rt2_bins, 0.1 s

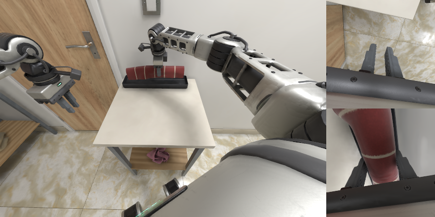R 650 -297 113, 28 -15 -95, 84 -45 31, 52. L 522 137 134, 0 1 -100, -86 51 0, 18. Base. Head -28 48. Camera 110 -37 441, 59 -31 -74, -47 -88 0

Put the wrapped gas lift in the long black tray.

0 134 124 118 127 126 128 157 128 128 128 128 128 128 212 128 128 128 128 128
